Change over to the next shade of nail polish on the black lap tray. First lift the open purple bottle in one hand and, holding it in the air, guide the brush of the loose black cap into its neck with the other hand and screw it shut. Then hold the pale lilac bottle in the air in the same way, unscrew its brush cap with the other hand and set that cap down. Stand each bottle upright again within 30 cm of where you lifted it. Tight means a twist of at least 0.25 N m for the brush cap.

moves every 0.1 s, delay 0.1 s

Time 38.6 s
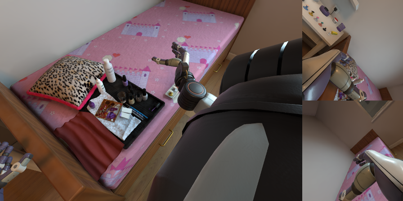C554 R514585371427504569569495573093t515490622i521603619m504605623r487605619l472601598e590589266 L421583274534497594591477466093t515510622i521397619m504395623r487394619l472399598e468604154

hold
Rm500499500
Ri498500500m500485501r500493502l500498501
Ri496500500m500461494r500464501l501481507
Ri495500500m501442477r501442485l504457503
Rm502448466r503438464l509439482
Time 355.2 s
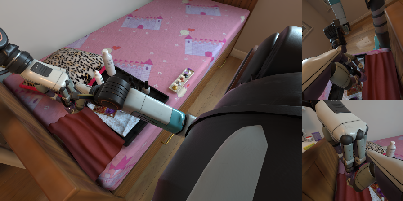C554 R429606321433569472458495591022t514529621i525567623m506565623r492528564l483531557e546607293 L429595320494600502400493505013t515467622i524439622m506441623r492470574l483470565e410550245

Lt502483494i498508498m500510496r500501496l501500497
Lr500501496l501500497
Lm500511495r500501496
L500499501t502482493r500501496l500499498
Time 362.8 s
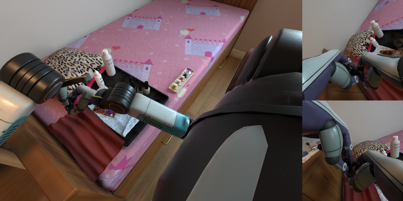C554 R428607321423554467458496591023t516527621i524565623m506566622r492528565l483531557e551607289 L429595320488599499561506421011t515468622i524440622m505443622r492471564l483469557e409567231

L500500500500493501500
hold
hold
Lt502484495i498508498m501509496
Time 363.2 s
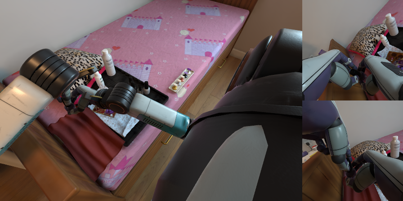C554 R428607321423554467458496591023t516527621i524565623m506566622r492528565l483531557e551607290 L429595320488599498575508434011t514468622i524440622m504443622r492471564l483469557e412567235

L500499500499501500500t500495499i499503500m501503499
L500499500500502500500t500501500i500499500m500499500r500500501
L500500500500502500500r500500501
L500500500500502500500t500500499i500498500m499499499r500500499
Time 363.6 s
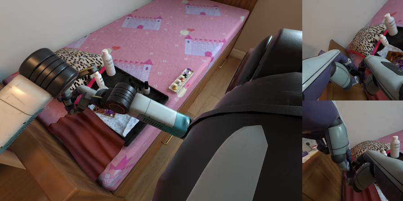C554 R428607321423554467458495591023t516527621i524565623m506566622r492528565l483531557e551607289 L429595321488599498574508433014t514470623i524440622m505442623r492471564l483469557e411567235

L500500500500504500500r500500499
L500500500498516500500t500502500i500497500m499497500
L500500500497528499500t500505499i500493500m500491500r500500503l500500503
L499499499497534498500t501505500i500493500m501490501r499499507l500500504
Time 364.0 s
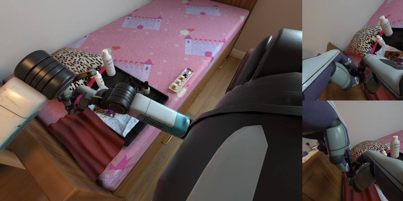C554 R428607321422554467458495591023t516527621i524565623m506566622r492528565l483531557e551607289 L429595321487599498565507424017t514471622i524438623m504441622r493471565l483469557e409566233

L500499499497535498500t501503500r499499506l499500509e481488478
L500499499497535498500t501500500i500498500m502497500l500500505
L500500499497536498500m501499500r500499503l500500506
L500500500497536498500t500498500r500499503l500500505
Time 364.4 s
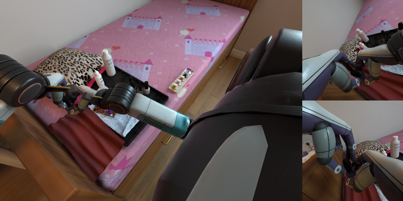C554 R428607321422554467458495591023t516527621i524565623m506566622r492528565l483531557e551607289 L429595320488599499519501402029t515476622i523432623m505431623r492470572l482469564e402561224

L500499500497535499500r500499503
L500499500497535499500r499499503l500499503
L500499500497535498500l500499502
L500499500496535498500r500500502l500499502
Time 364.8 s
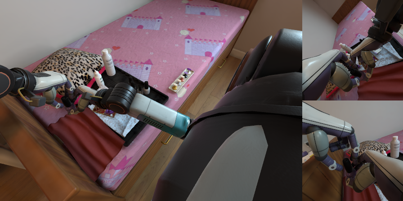C554 R428607321422554467458495591023t516527621i524565623m506566622r492528565l483531557e551607289 L429595320489599499465496407028t515474622i524431623m506431623r492469576l482469568e398556222

L500499500496535499500l500499502
L500500500496535499500
L501500500497535499500
L501499500497535500500
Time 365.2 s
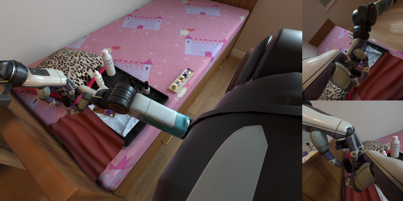C554 R428607321422554467458495591023t516527621i524565623m506566622r492528565l483531557e551608289 L429595320491600499422492438028t515474622i524431623m506431623r492469578l482468570e401553229

L500499500496535500500
L500500500496535500500
L500500500497532500500
L501499499498520500500
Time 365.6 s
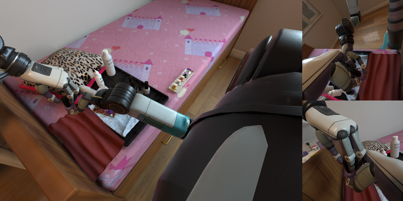C554 R428607321422554467458495591023t516527621i524565623m506566622r492528565l483531557e551608289 L429595320491600498401491488028t515474622i524431623m506431623r492469578l482468570e408550242

hold
hold
L500500500
hold
